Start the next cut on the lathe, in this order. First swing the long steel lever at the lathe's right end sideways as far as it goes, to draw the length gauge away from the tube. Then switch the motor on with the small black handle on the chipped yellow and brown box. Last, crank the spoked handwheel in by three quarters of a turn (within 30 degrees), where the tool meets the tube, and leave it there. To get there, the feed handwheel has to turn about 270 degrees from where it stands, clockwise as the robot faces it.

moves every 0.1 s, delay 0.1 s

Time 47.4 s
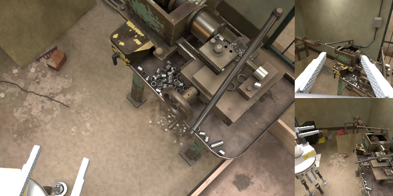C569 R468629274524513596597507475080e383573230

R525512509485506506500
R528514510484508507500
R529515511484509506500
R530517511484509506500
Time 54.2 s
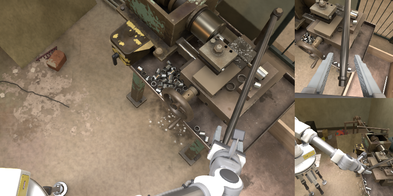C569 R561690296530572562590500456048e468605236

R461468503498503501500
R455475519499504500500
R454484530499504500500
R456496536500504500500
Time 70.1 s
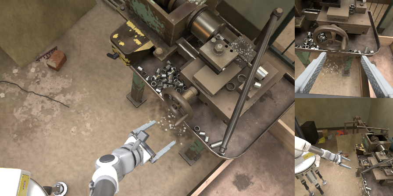C569 R518720305559561553567500426080e474615218

hold
hold
hold
hold
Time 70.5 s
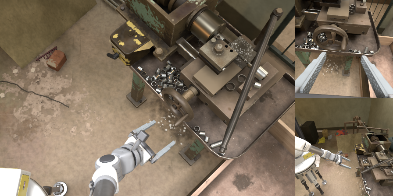C569 R518720305559561553567500426080e474615218

hold
hold
hold
hold
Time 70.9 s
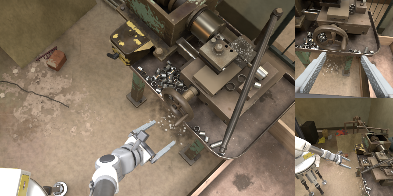C569 R518720305559561553567500426080e474615218

done
